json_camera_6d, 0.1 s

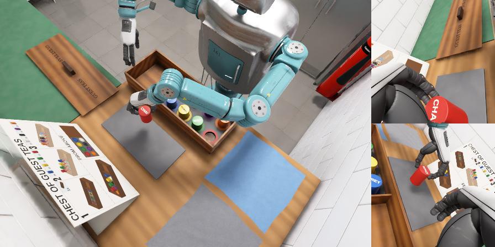R -205 -278 839, -3 44 90, -13 89 -44, 79, tips 15 -1 124, 22 94 125, 4 94 125. L -156 -50 795, -4 44 90, 100 5 2, 40, tips 15 -19 124, 21 -74 125, 4 -74 125. Base. Camera 844, 3 -43 -90
{"right": {"position": [-0.205, -0.278, 0.839], "rotation": [0.991, 0.131, -0.030, -0.131, 0.890, -0.437], "gripper": 0.079, "thumb": [0.015, -0.001, 0.124], "index": [0.022, 0.094, 0.125], "middle": [0.004, 0.094, 0.125]}, "left": {"position": [-0.156, -0.050, 0.795], "rotation": [0.042, -0.899, 0.436, 0.998, 0.054, 0.015], "gripper": 0.040, "thumb": [0.015, -0.019, 0.124], "index": [0.021, -0.074, 0.125], "middle": [0.004, -0.074, 0.125]}, "base": [0.000, 0.000, 0.000]}

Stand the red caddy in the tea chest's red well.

{"right": {"position": [-0.205, -0.278, 0.839], "rotation": [0.991, 0.132, -0.029, -0.131, 0.890, -0.436], "gripper": 0.079, "thumb": [0.015, 0.000, 0.124], "index": [0.021, 0.094, 0.125], "middle": [0.004, 0.094, 0.125]}, "left": {"position": [-0.114, -0.046, 0.777], "rotation": [0.045, -0.900, 0.433, 0.998, 0.055, 0.012], "gripper": 0.025, "thumb": [0.015, -0.034, 0.121], "index": [0.020, -0.064, 0.123], "middle": [0.004, -0.069, 0.124]}, "base": [0.000, 0.000, 0.000]}
